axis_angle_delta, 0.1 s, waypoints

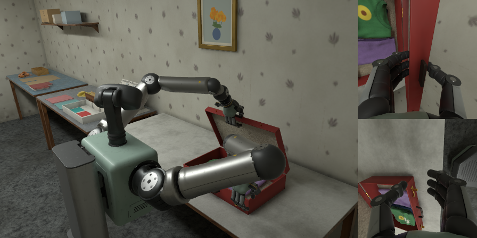R 491 -251 161, 31 0 -95, -95 3 -31, 43, tips 0 -31 145, 23 29 147, 0 29 147, -23 29 147. L 765 55 365, 62 5 -78, 78 4 62, 29, tips 0 25 145, 23 -22 147, 0 -22 146, -23 -23 146. Base. Camera -323 -927 949, 54 76 -36, 80 -60 -6

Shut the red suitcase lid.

right position: 0.0 0.1 0.0; gripper: 4.3; thumb: 0.0 0.0 0.0; index: 0.0 0.0 0.0; middle: 0.0 0.1 0.1; ring: 0.0 0.1 0.1
left position: 1.4 -1.3 0.0; rotation: -0.14 -0.02 0.99 1.1; gripper: 2.8; thumb: 0.0 -0.1 0.0; index: 0.0 -0.1 0.0; middle: 0.0 -0.1 0.0; ring: 0.0 0.0 0.0
base: -1.1 -0.7 1.4
